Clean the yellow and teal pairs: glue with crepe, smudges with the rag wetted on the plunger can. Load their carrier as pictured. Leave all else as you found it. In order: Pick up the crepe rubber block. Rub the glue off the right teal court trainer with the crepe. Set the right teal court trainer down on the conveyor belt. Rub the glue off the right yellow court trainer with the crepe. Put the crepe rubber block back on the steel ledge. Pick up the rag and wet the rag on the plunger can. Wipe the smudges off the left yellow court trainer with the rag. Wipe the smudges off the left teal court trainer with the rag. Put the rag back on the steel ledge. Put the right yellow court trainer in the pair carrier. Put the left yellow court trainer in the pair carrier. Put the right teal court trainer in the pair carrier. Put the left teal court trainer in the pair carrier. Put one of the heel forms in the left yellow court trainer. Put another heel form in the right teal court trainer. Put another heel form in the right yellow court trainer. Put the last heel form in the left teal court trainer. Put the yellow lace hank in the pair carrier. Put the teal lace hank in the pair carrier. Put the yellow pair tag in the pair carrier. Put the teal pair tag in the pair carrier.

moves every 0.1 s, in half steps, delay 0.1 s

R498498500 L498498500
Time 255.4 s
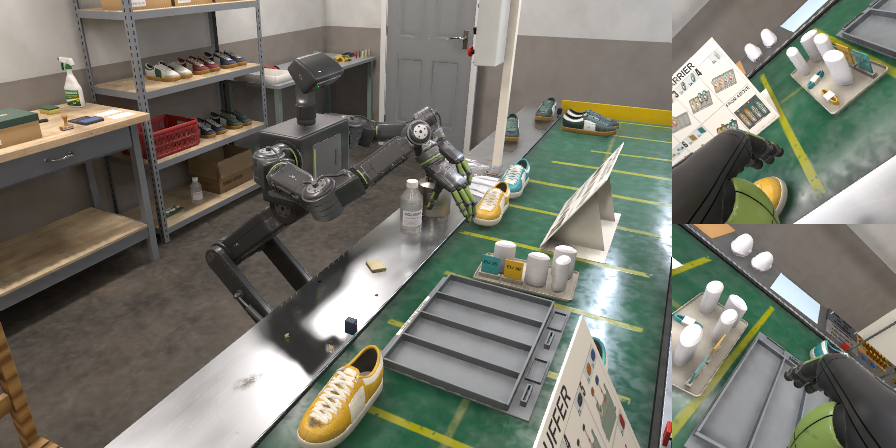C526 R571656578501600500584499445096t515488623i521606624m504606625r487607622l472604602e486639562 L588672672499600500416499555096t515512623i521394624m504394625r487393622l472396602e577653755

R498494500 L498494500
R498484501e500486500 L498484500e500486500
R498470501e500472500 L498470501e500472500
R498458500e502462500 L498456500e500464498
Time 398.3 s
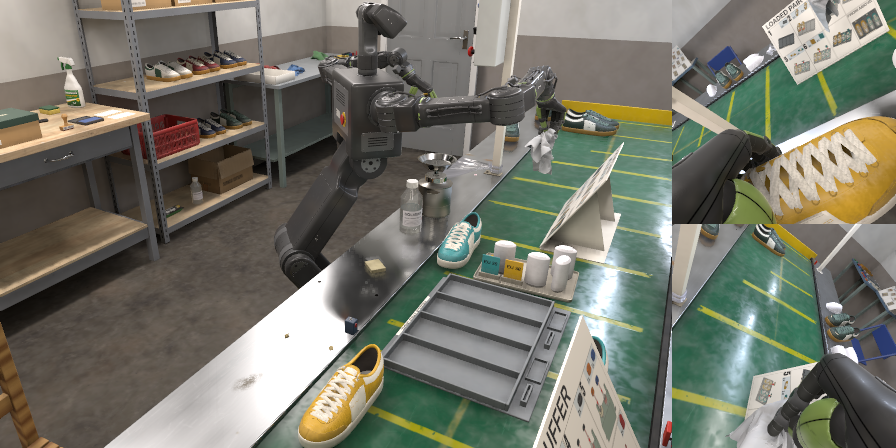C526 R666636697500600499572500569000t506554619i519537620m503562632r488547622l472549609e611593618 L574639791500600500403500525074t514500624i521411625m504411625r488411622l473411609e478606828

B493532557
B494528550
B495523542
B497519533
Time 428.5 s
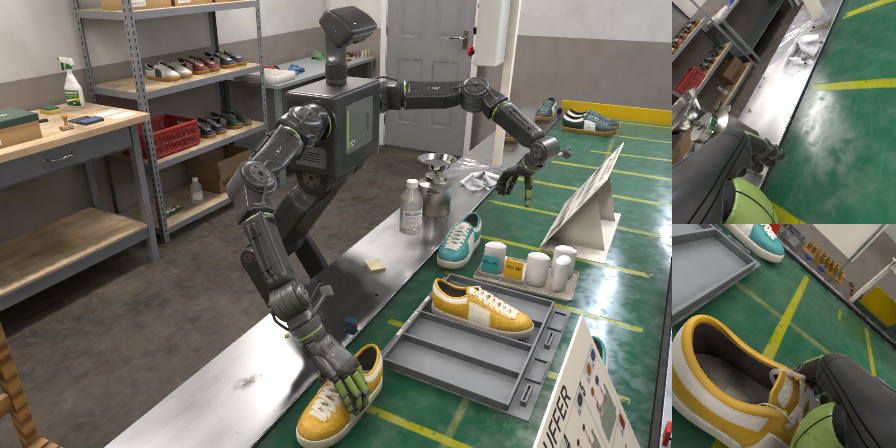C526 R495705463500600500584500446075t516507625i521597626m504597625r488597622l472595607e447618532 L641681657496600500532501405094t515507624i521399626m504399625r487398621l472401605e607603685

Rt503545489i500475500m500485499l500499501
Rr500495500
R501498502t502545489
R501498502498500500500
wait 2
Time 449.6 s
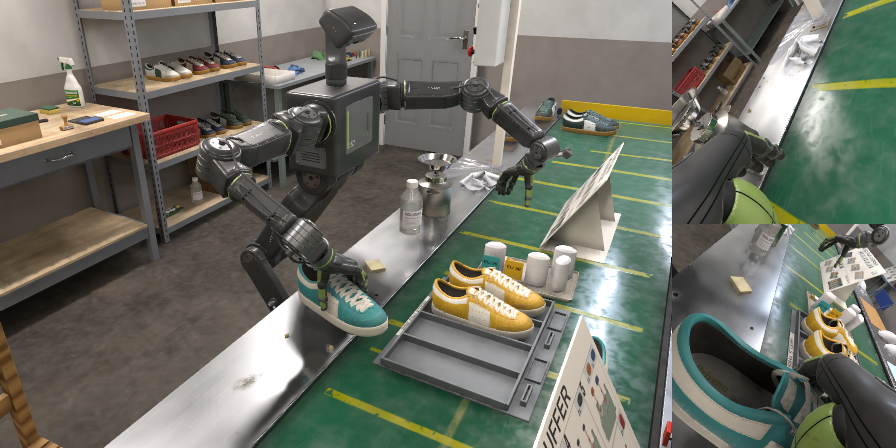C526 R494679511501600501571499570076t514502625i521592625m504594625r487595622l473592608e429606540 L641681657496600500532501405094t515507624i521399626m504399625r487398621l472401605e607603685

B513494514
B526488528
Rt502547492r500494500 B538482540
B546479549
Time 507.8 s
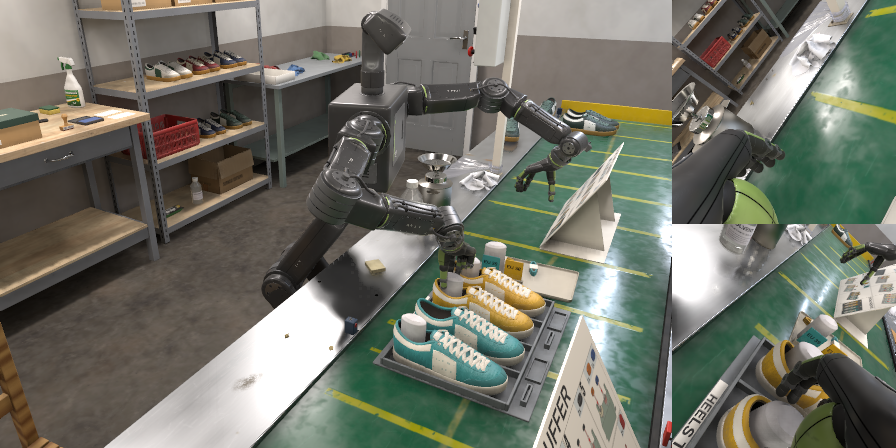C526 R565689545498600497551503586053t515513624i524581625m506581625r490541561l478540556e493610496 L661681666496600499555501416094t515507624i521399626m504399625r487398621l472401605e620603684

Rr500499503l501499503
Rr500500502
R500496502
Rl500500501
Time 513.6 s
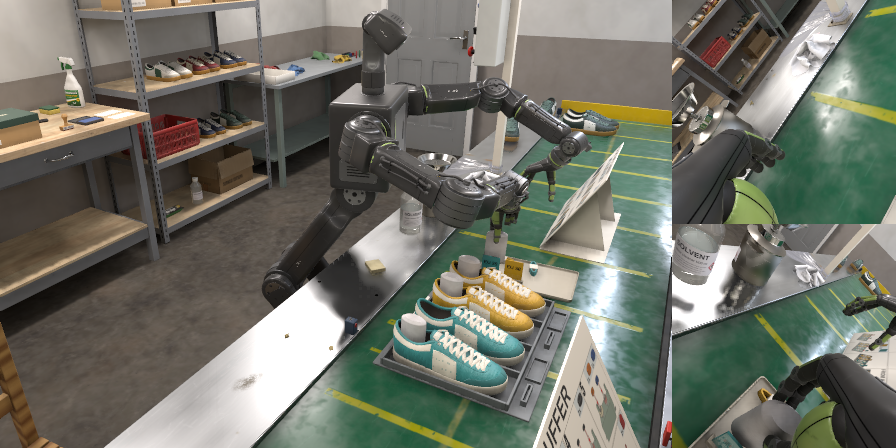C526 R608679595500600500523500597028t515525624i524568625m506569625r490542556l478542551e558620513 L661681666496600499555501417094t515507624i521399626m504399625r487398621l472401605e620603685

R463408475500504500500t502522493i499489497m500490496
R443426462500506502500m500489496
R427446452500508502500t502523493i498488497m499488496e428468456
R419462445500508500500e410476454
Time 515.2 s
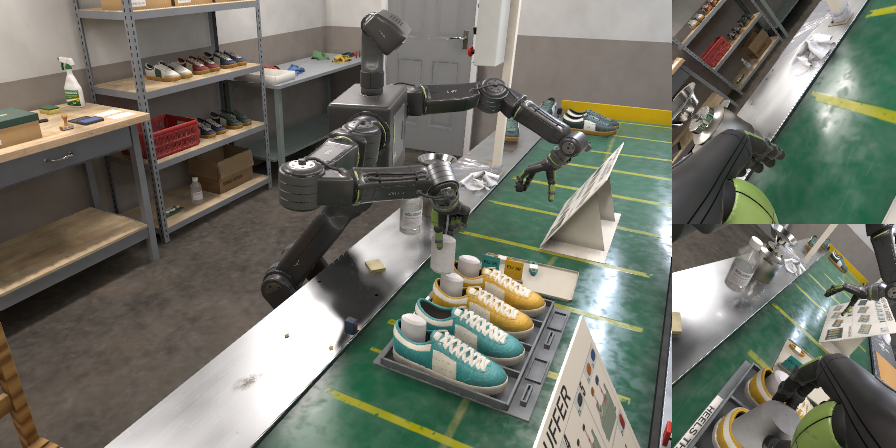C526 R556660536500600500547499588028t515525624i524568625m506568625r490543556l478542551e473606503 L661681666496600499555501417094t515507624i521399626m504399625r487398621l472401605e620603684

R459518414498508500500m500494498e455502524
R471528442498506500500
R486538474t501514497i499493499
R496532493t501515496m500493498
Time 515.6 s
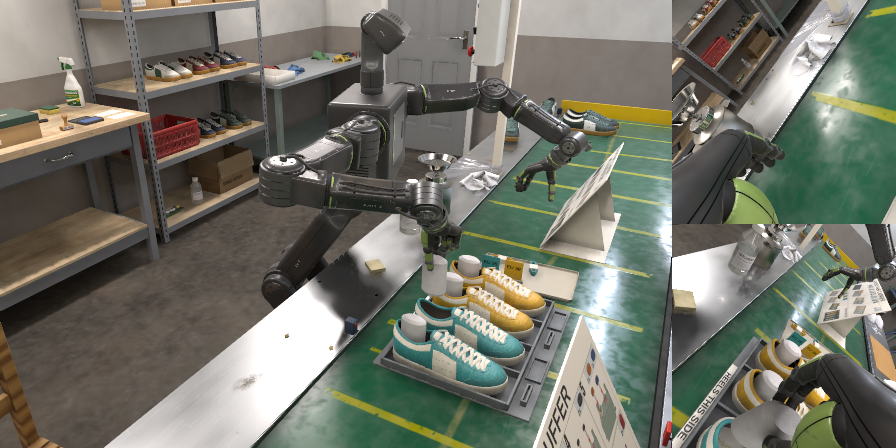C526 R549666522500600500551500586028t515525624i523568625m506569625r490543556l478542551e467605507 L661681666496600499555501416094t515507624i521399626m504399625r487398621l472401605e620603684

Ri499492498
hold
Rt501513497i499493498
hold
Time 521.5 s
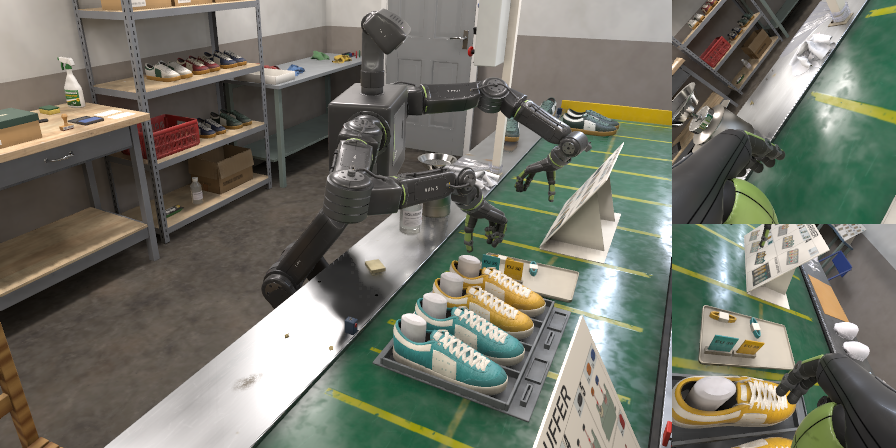C526 R588666551500600499592501538053t515513624i524581625m506581625r490540566l478539560e510611495 L661681666496600499555501417094t515507624i521399626m504399625r487398621l472401605e620603684

R556518575500538500500
R553526579502538500500
R550534582500538500500
R545542585500538500500
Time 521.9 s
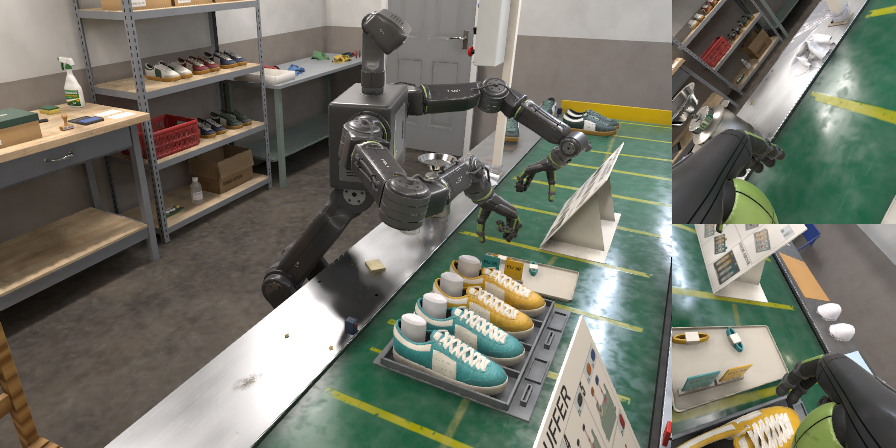C526 R601671567500600499599500511053t515513624i524581625m506581625r490540566l478539560e539619501 L661681666496600499555501417094t515507624i521399626m504399625r487398621l472401605e620603684

R541550586500536500500e621554577
R539556586500534500500e607554585
R536558583500534500500e590558594
R535558585500534500500e578560603
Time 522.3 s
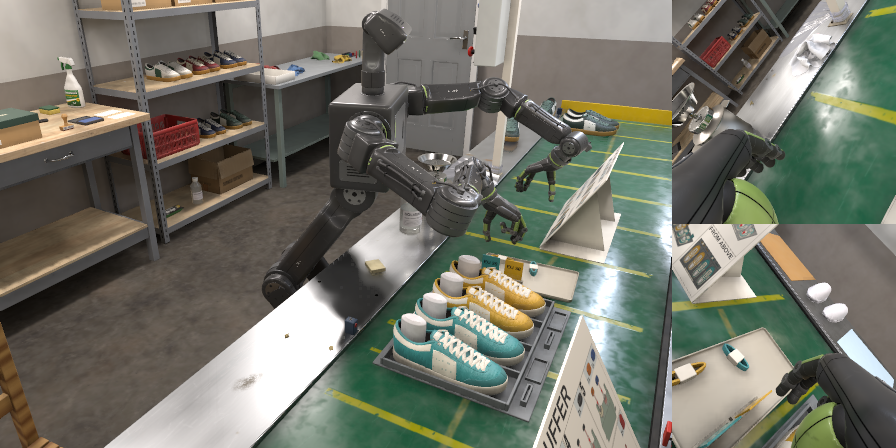C526 R610682586500600500599500485053t515513624i524581625m506581625r490540566l478539560e562631519 L661681666496600499555501417094t515507624i521399626m504399625r487398621l472401605e620603684

R533558584500534500500e565556606
R534556582500534500500e552552609
R530548571500528498500e536542597
R522538555500522498500
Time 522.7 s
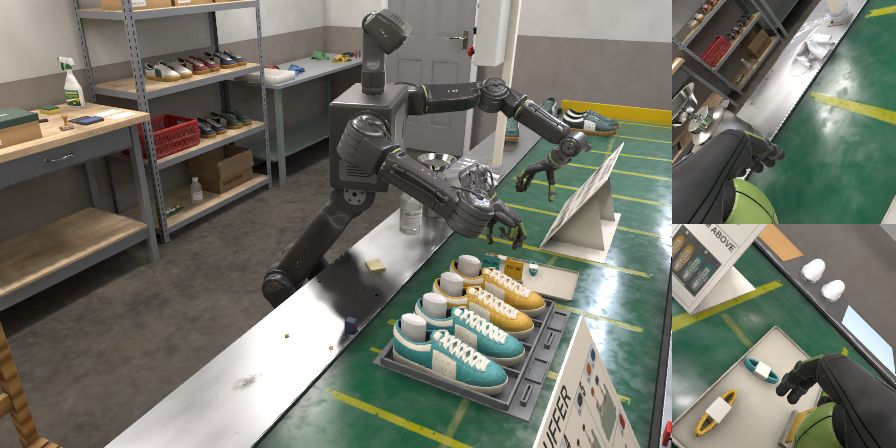C526 R618695604499600500592501460053t515513624i524581625m506581625r490540566l478539560e573642542 L661681666496600499555501417094t515507624i521399626m504399625r487398621l472401605e620603684

R511524531500514500500
R503508511
R500498500
R499498498500500498500
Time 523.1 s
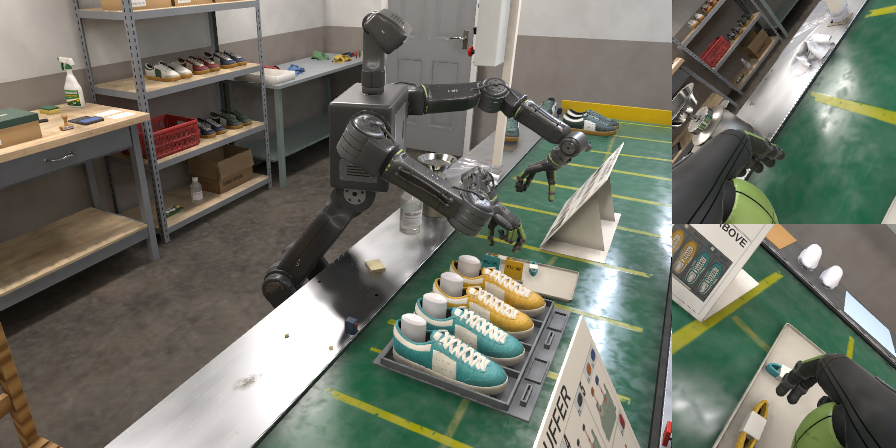C526 R620699610499600500588500453053t515513624i524581625m506581625r490540566l478539560e575644548 L661681666496600499555501417094t515507624i521399626m504399625r487398621l472401605e620603684

hold
Rt500499500i500501500m500501500
Rt500487500i500513500m500513500
Rt500485500i500515500m500515500
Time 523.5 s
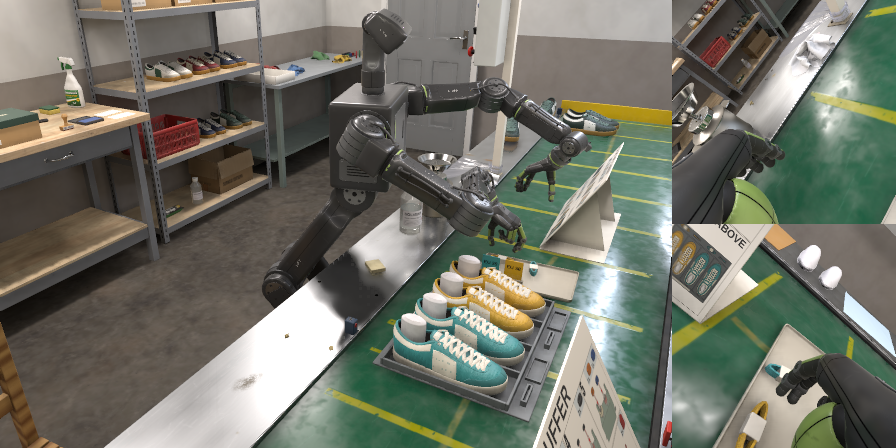C526 R620699610500600500588500453055t515512624i524582625m506582625r490540566l478539560e574645548 L661681666496600499555501416094t515507624i521399626m504399625r487398621l472401605e620603684

hold
hold
hold
hold
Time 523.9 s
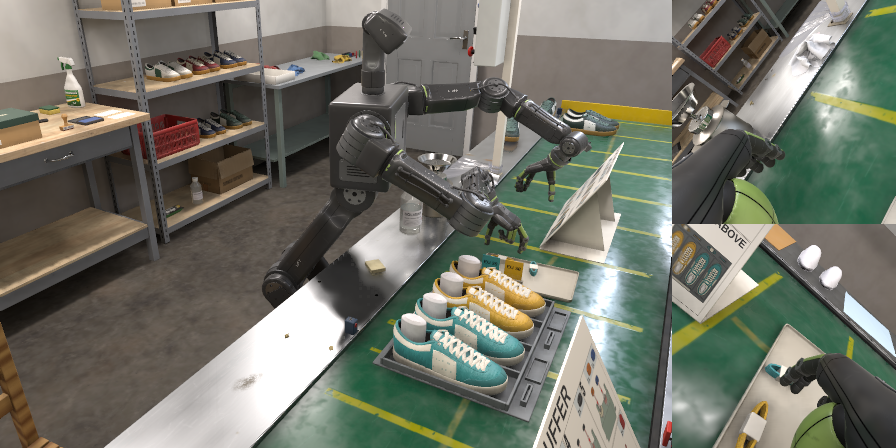C526 R620699610500600500588500453083t515497624i524596625m506596625r490540566l478539560e574645548 L661681666496600499555501417094t515507624i521399626m504399625r487398621l472401605e620603684

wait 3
R497498497
R497498495
hold
hold
R498500501
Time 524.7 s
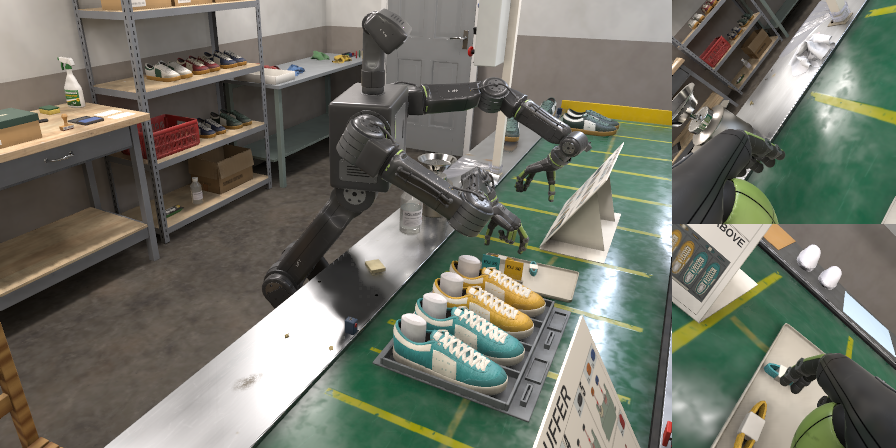C526 R620699609500600500588500453083t515497624i524596625m506596625r490540566l478539560e574645548 L661681666496600499555501417094t515507624i521399626m504399625r487398621l472401605e620603684

R502514509503500505500
R504530515506500510500
R503542511504500507500
R501542504
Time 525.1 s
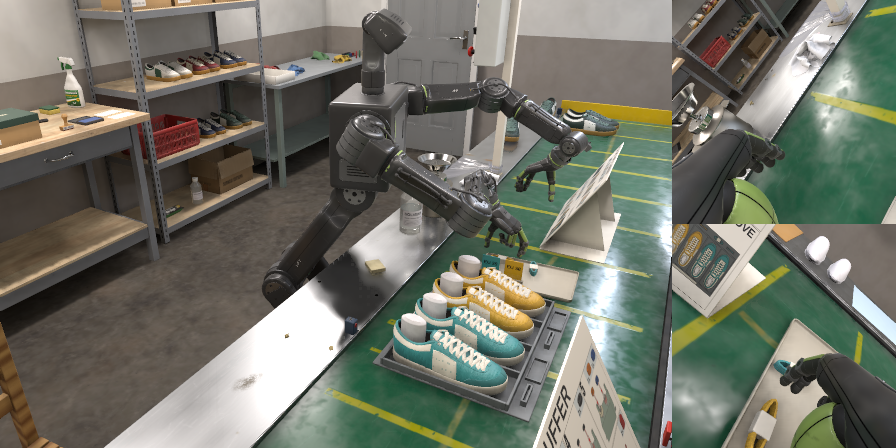C526 R621705612495600502588505453083t515497624i524596625m506596625r490540566l478539560e574647550 L661681666496600499555501417094t515507624i521399626m504399625r487398621l472401605e620603684

R498526500
R496508499
hold
hold
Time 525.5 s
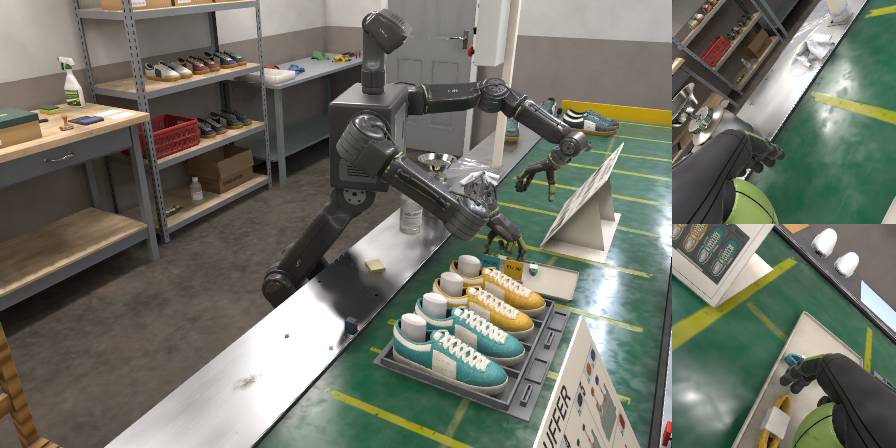C526 R621709612495600502588505453083t515497624i524596625m506596625r490540566l478539560e573649551 L661681666496600499555501417094t515507624i521399626m504399625r487398621l472401605e620603684

Rt500506500i500493500m500494500
Rt500504500i500499500m500499500
Rt501513501i500494501m500494500r500501499l501501499
Rt500504500i500495500r500501500l501500500
Rt500504500i500496500m500495500
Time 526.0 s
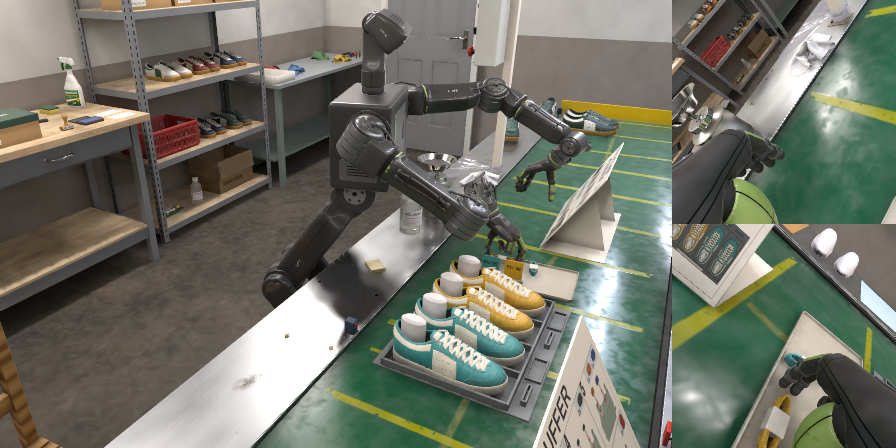C526 R621709612495600502588505453070t515506625i524591626m506591625r490540565l479539559e573649551 L661681666496600499555501417094t515507624i521399626m504399625r487398621l472401605e620603684

Rt500497500i500502500m500495500r500500501
Rt500502500i500499500m500499500
Rt501520499i499489500m500491499r500500498l500501498
Rt502536494i499481499m500485497r500500497l500500497
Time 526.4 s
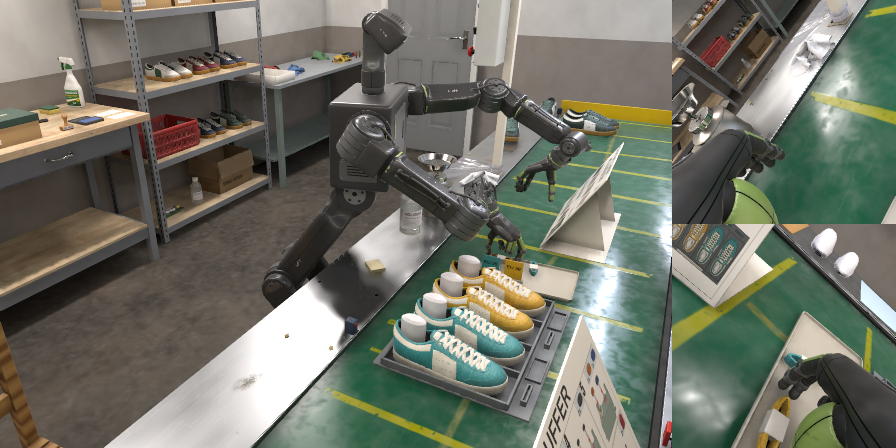C526 R621709612495600502588505453067t515506625i524589626m506588626r490540566l479539560e573649551 L661681666496600499555501417094t515507624i521399626m504399625r487398621l472401605e620603684

Rt502529496i499486499m500487498r500500497
Rt502530494i499483498m500484497r500500497l500500497
Rt502526495i499484499m500485498r500500497l501501497
Rt501518497i499489499m500490498r500500497
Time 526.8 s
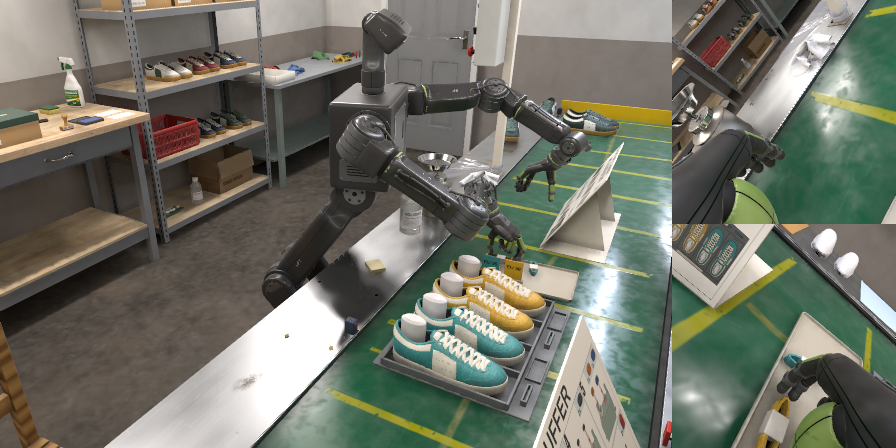C526 R621709612495600503588505453058t515512625i524584625m506584625r490540562l479539556e573649551 L661681666496600499555501417094t515507624i521399626m504399625r487398621l472401605e620603684

Rt501513498i499493499m500493499r500500497l501501498
Rt501510499i499496500m500496500l500500498
R499496498t501507500i499498500m500498500r500501497l500500498
R499474494500498500500t501505500i500498500m500499500r500501499l500501499e507482489
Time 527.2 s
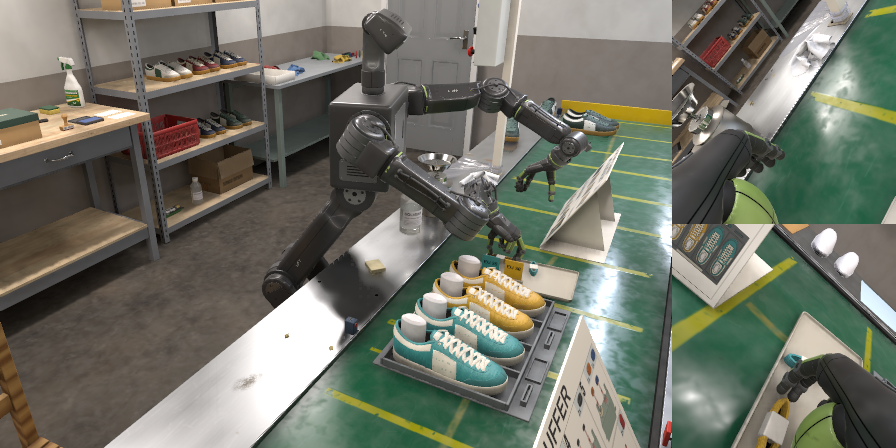C526 R621709612495600502588505453059t515510624i524584625m506584625r490540558l479540553e573649551 L661681666496600499555501417094t515507624i521399626m504399625r487398621l472401605e620603684

R499450485500492500500t501504500i500498500l500501500e510470476
R502444466500480498500t501503500r500501502l500500502e502464451
R504450448500470498500t500502500i500499500r500500503l500499503e488460429
R505454437500466500500m500499500r500500503
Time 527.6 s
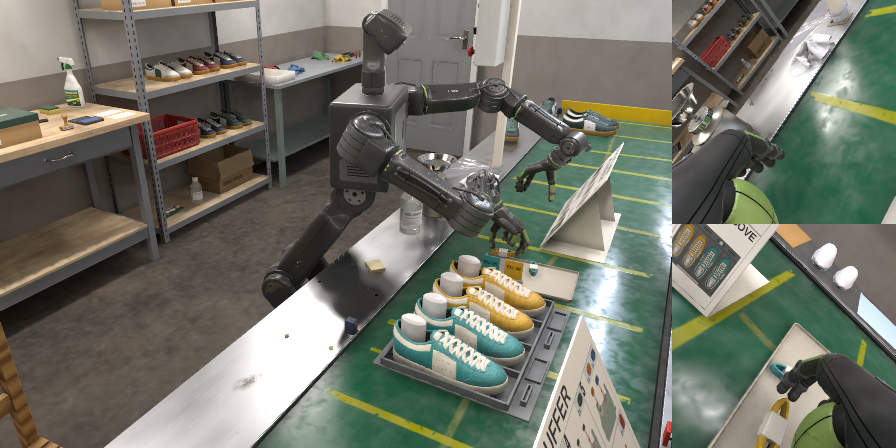C526 R622699605495600502593505465060t516509625i524584625m506584625r490541560l478540554e573641541 L661681666496600499555501417094t515507624i521399626m504399625r487398621l472401605e620603684

R505456435500464500500t500502500r500499503l500499502
R505458437500464500500l501500502
R505458437500464498500r500500502
R505460435500464498500t500501500l500500502
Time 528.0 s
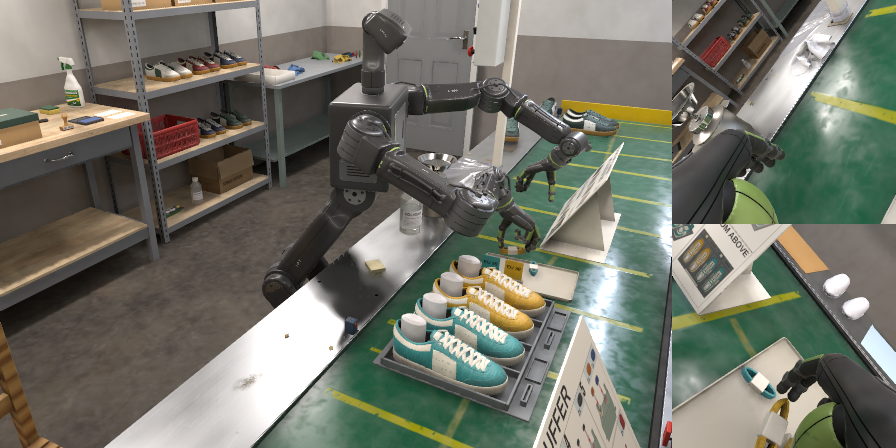C526 R624690591495600500599505491060t516509625i524584625m506584625r490541563l479540557e566633525 L661681666496600499555501417094t515507624i521399626m504399625r487398621l472401605e620603684

R505464435502464500500r500500501e459452439
R507466438502464500500
R507470436500466498500t499500500i500501500m500501500r500500502l500500501
R505474435500466498500m500501500
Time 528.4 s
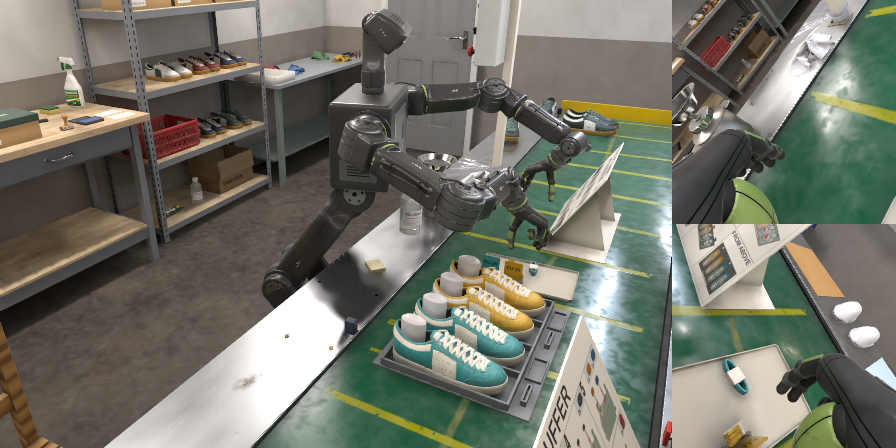C526 R625684578495600499598505518059t515510625i524583625m506584625r490541564l478540558e557624513 L661681666496600499555501417094t515507624i521399626m504399625r487398621l472401605e620603685

R504482450500472500500r500500502l501500501
R502490476500486500500
hold
hold
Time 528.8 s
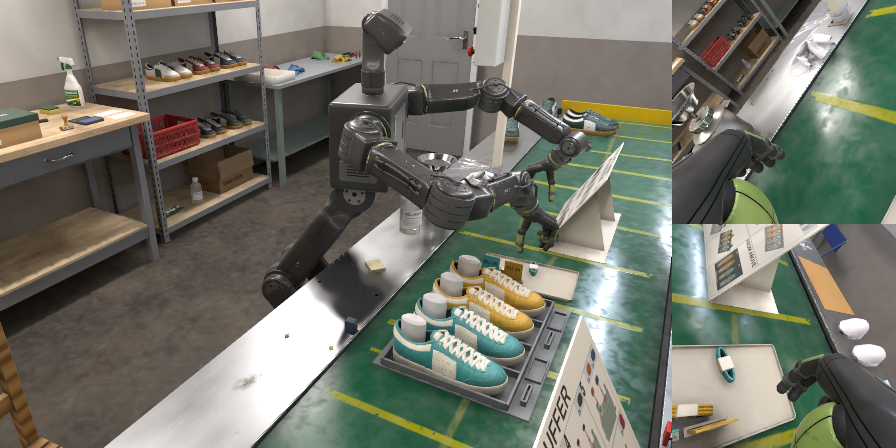C526 R626681571495600499595505530060t515510625i524584625m506584625r490541566l479539559e553621509 L661681666496600499555501417094t515507624i521399626m504399625r487398621l472401605e620603685

R498492516500492500500t500491500i500508500m500509500
R496488534500482498500t500480499i500520500m500520500
R497484549501474496500
R496486559501470496500
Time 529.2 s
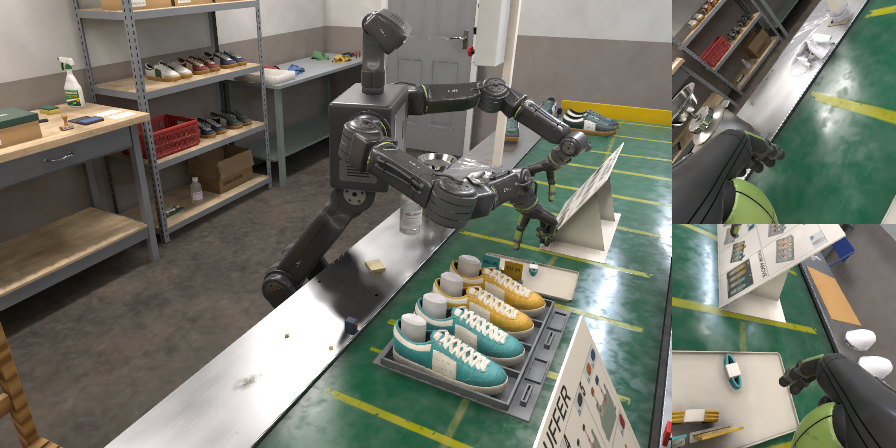C526 R626680577496600499591504541095t515492624i524603625m507602626r490541566l479540559e555620510 L661681666496600499555501417094t515507624i521399626m504399625r487398621l472401605e620603684

R497498563501466496500
R497516563501466496500
R497540563503466497500
R497558563503466497500e532528537
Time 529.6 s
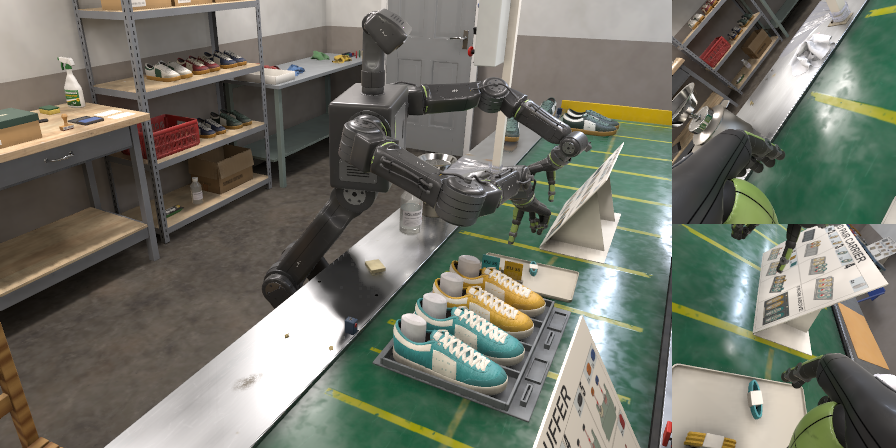C526 R626683591499600499578502563096t515490624i524602625m507604625r490541566l479540559e561623516 L661681666496600499555501417094t515507624i521399626m504399625r487398621l472401605e620603684

R496570559502468499500
R498574551502474499500
R496566532503484497500
R497552514500492498500
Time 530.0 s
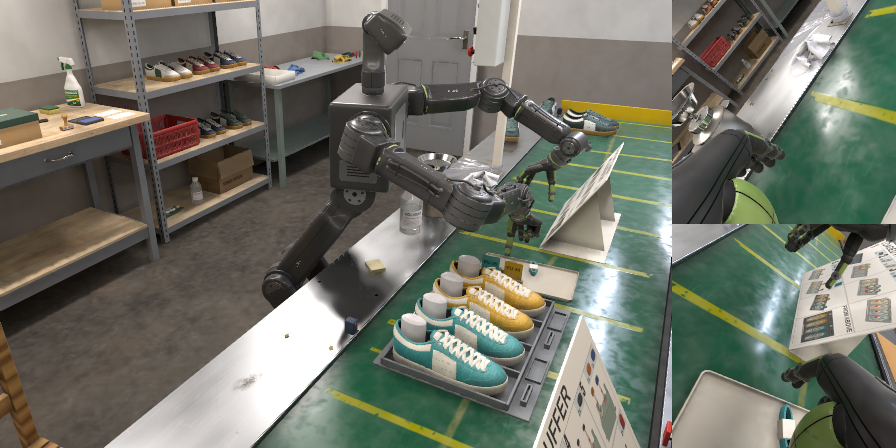C526 R626699601499600500564500577096t515490624i524602625m507604625r490541566l479540559e566631524 L661681666496600499555501416094t515507624i521399626m504399625r487398621l472401605e620603685

R498528501
hold
hold
hold
hold
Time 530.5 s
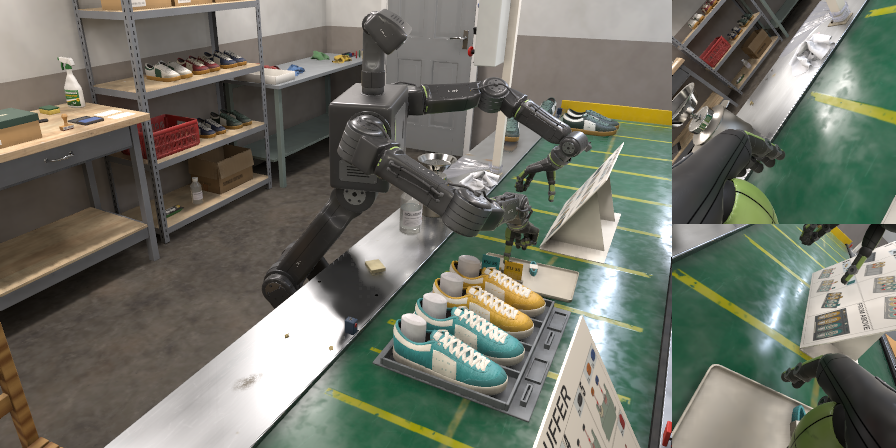C526 R626703602500600500563500578096t515490624i524602625m507604625r490541566l479540559e566633525 L661681666496600499555501417094t515507624i521399626m504399625r487398621l472401605e620603685

hold
R498500500
R498504500
R498508500
R498508500
R498508500
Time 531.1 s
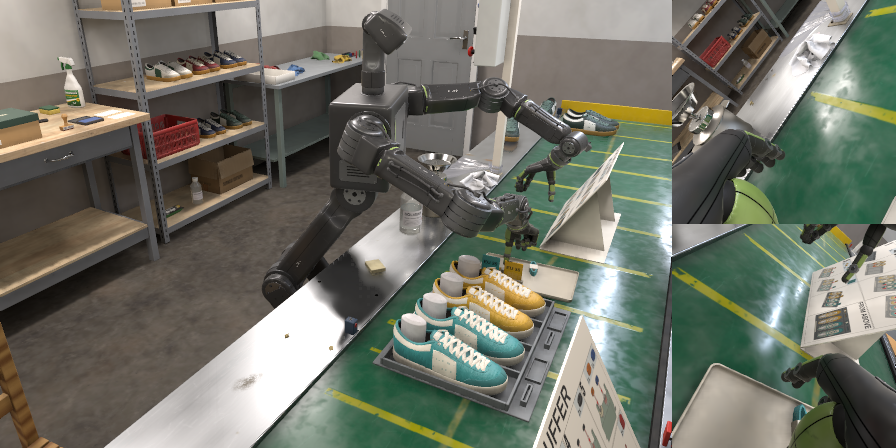C526 R626704602500600500563500578096t515490624i524602625m507604625r490541566l479540559e566634525 L661681666496600499555501417094t515507624i521399626m504399625r487398621l472401605e620603685

R498508500
R496508499
R496508501
R498508501
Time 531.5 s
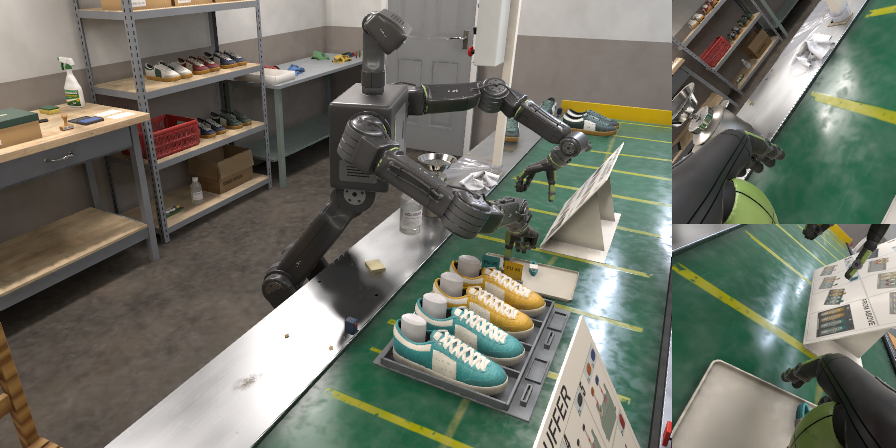C526 R625706601500600500563500578096t515490624i524602625m507604625r490541566l479540559e566635526 L661681666496600499555501417094t515507624i521399626m504399625r487398621l472401605e620603685

R498508500
hold
R498496500
hold
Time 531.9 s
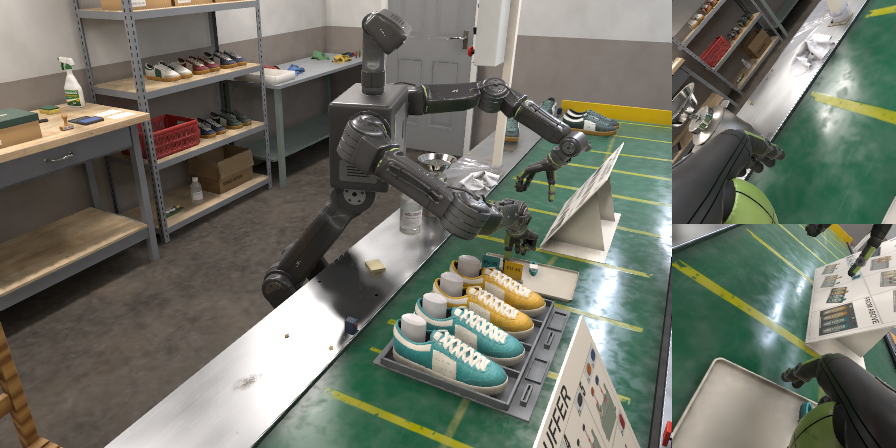C526 R626707602499600500563501578096t515489623i524602625m507604625r490541566l479540559e566635526 L661681666496600499555501417094t515507624i521399626m504399625r487398621l472401605e620603685

hold
hold
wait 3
R498500500t501501500
R501500504
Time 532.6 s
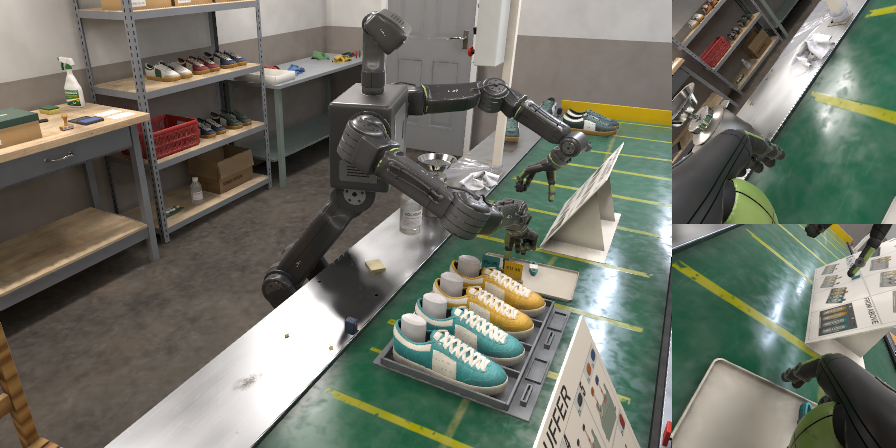C526 R626707602500600500563501578096t515489623i524602625m507604625r490541566l479540559e566635526 L661681666496600499555501416094t515507624i521399626m504399625r487398621l472401605e620603685

R506498510
R509496514
R509496514t500502501
R509498513
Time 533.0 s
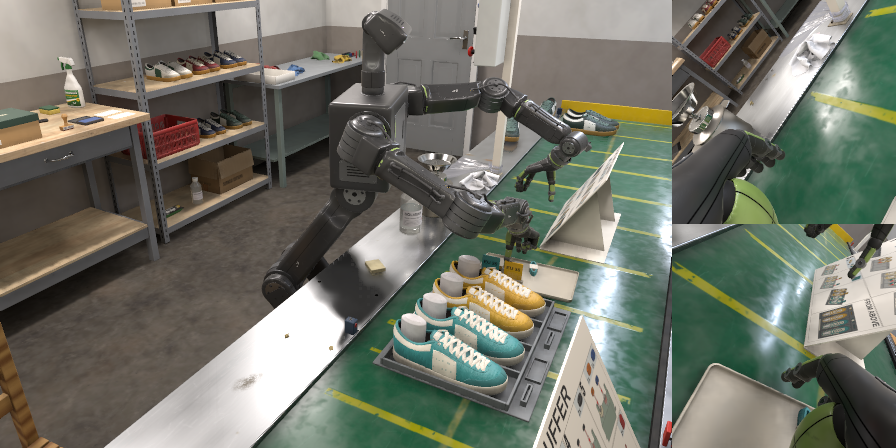C526 R628707604499600500563501578096t516489623i524602625m507604625r490541566l479540559e568636528 L661681666496600499555501417094t515507624i521399626m504399625r487398621l472401605e620603685

R509498513
R506492510
R501486504
R500484502
